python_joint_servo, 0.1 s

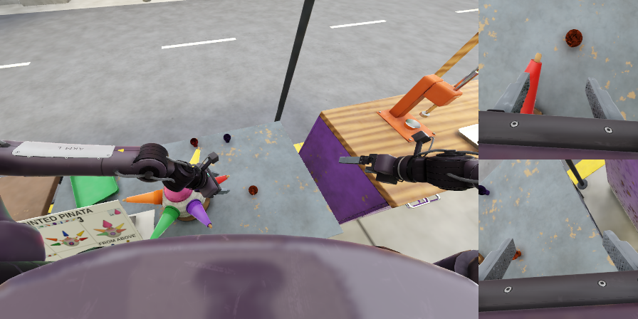R joints 74 115 -88 127 -39 6 115, 397 -400 1089, 54 26 -80, -10 -92 -37, 110. L joints 91 55 -121 131 -32 -24 92, 375 68 1000, 29 -44 -85, -84 -54 -1, 70. Torso joints 860. Base. Head 0 57. Camera 123 -1 1557, 54 0 -84, 0 -100 0
right.servo_j([1.284, 2.007, -1.544, 2.216, -0.682, 0.109, 2.013])
right.gripper.move(0.110)
left.servo_j([1.584, 0.957, -2.112, 2.291, -0.557, -0.427, 1.606])
left.gripper.move(0.070)
torso.move(0.860)
base.move(0.000, 0.000, 0.000)
head.move(-0.002, 1.002)

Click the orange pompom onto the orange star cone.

right.servo_j([1.284, 2.008, -1.545, 2.217, -0.682, 0.110, 2.012])
left.servo_j([1.445, 0.714, -2.080, 2.185, -0.503, -0.631, 1.780])
